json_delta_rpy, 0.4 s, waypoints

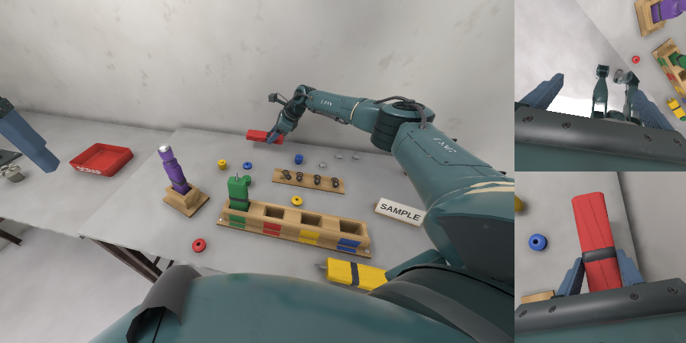R 673 -310 72, 36 35 -86, 81 -57 11, 51. L 359 212 349, 0 0 -100, 0 -100 0, 110. Base. Head -21 45. Camera 105 -29 502, 66 -25 -71, -36 -93 0

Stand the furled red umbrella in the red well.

{"right": {"position": {"x": -0.8, "y": 0.0, "z": 61.2}, "rotation": {"roll": 0.1, "pitch": 0.1, "yaw": 0.1}, "grip": 0.37}, "left": {"position": {"x": -0.2, "y": 0.1, "z": 0.0}}, "base": {"forward": -0.1, "left": 0.0, "turn_left": 0.0}}
